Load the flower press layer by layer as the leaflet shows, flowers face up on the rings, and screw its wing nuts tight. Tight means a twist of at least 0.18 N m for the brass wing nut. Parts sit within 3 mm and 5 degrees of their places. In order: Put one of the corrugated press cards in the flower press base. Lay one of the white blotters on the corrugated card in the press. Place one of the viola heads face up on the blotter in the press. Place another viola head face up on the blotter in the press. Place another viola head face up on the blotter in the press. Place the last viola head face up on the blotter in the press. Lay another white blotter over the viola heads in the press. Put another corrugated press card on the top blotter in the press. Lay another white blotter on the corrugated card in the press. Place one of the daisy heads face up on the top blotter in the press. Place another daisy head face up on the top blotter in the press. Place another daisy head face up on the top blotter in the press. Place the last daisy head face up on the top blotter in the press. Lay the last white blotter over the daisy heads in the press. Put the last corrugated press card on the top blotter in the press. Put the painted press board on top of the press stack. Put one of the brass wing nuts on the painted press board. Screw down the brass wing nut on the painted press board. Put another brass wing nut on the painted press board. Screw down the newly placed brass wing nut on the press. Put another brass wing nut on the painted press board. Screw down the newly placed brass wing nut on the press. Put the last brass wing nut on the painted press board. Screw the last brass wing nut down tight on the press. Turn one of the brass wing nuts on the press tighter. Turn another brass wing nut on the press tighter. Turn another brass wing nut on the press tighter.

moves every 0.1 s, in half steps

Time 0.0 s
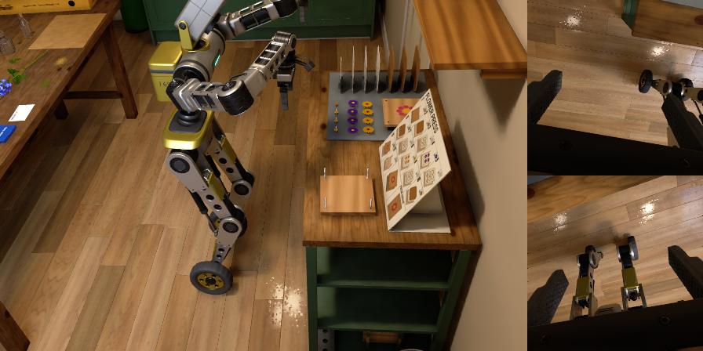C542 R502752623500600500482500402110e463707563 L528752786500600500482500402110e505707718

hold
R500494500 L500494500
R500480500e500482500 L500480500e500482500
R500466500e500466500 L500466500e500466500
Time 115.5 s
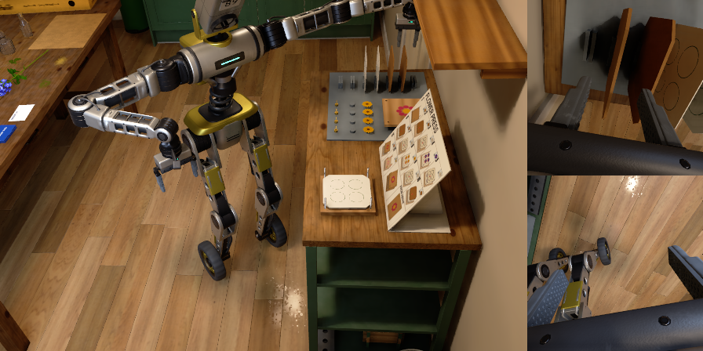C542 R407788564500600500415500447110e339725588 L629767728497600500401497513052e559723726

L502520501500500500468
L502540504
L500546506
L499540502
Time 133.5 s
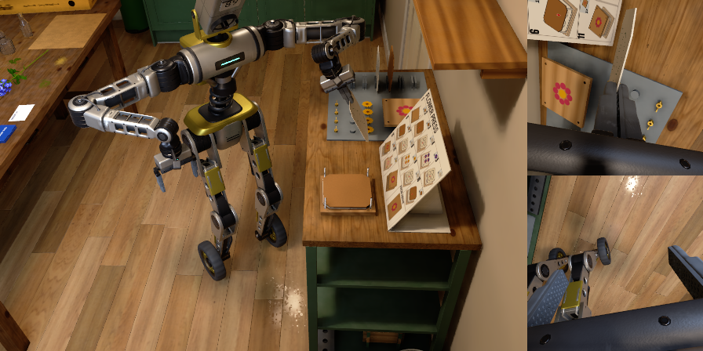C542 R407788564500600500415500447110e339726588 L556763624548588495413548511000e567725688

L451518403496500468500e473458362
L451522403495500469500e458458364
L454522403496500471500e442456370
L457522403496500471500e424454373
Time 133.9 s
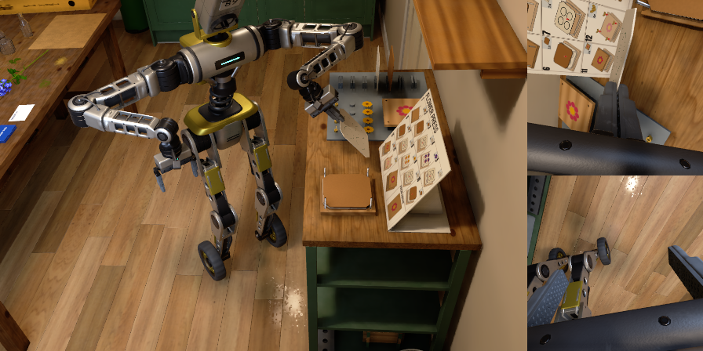C542 R407788564500600500415500447110e339725588 L546767603567574493427567509000e559716658

L457524403495500469500e408458380
L458526401495500469500e394474387
L461528401495500469500e391504400
L463530401496500471500
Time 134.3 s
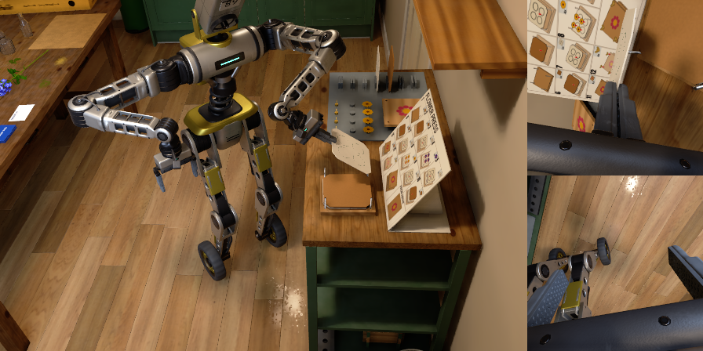C542 R407788564500600500415500447110e339726588 L538771584581558492443582506000e537711633

L465534405498500472500
L472538424498500477500
L480538449497502485500
L489526475499502492500
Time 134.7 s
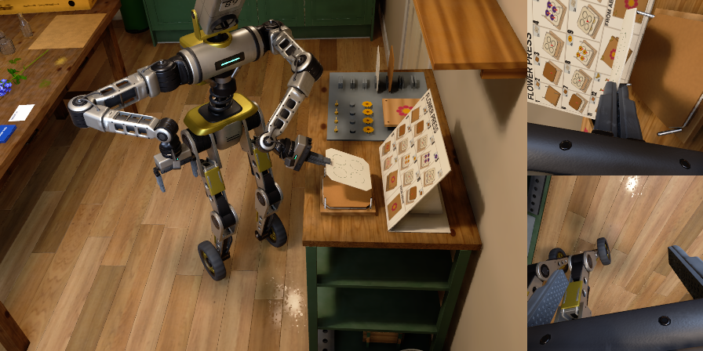C542 R407788564500600500415500447110e339726588 L532779565592539491461592503000e518723622

hold
hold
L502504501
L501506498
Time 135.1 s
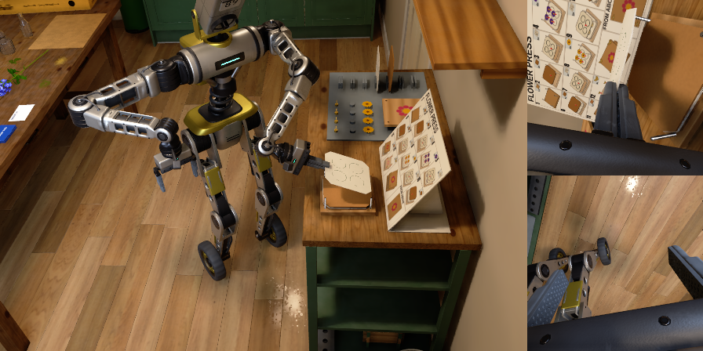C542 R407788564500600500415500447110e339726588 L531781564592538491462593504000e517725621

L503524500
L504542501
L504548501
L506540500
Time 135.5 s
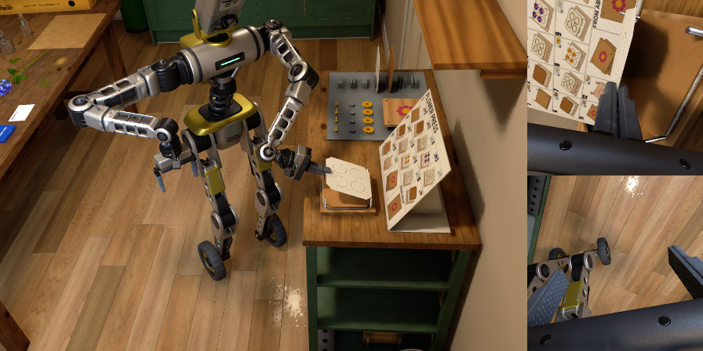C542 R407788564500600500415500447110e339726588 L532787564592538491462592504000e515730621

L506530500
L507520501
L506512500
hold
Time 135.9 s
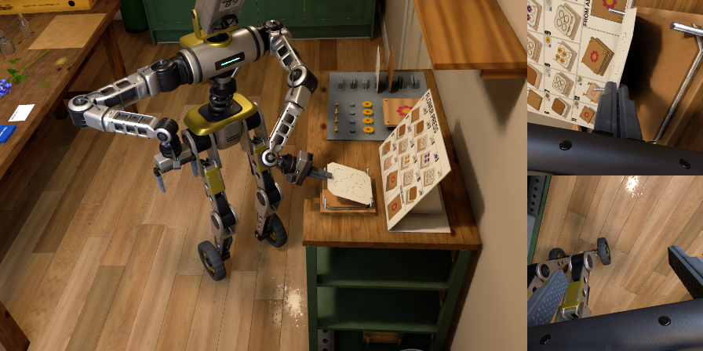C542 R407788564500600500415500447110e339726588 L533793564592538491462592504000e515734621

L500500500
hold
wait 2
L500500500500500500540
L500500500500500500540
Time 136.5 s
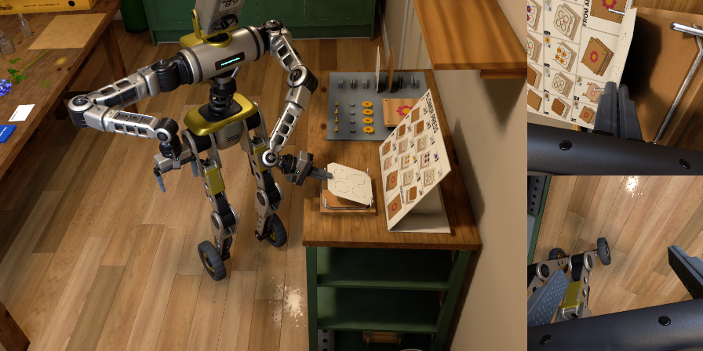C542 R407788564500600500415500447110e339726588 L533793564592538491462592504002e515734621

L500500500500500500540
L500500500500500500540
L500500500500500500540
L500500500500500500528
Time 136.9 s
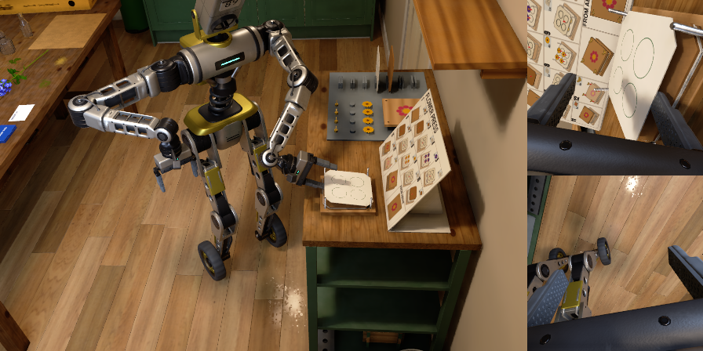C542 R407788564500600500415500447110e339726588 L533793564592538491462592504082e515734621

hold
hold
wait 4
L494500500
L486500501
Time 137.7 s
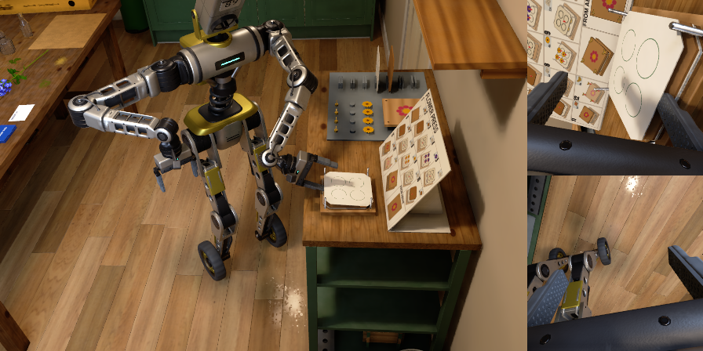C542 R407788564500600500415500447110e339726588 L533793564592538491462592504099e515734621

L480498502
L479498503
L485500503
L492500501
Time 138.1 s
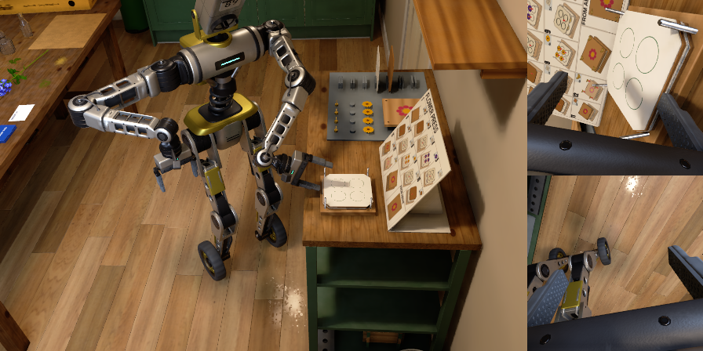C542 R407788564500600500415500447110e339726588 L529793564592538491462592504099e513734621

hold
hold
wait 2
L497474500
L493450502
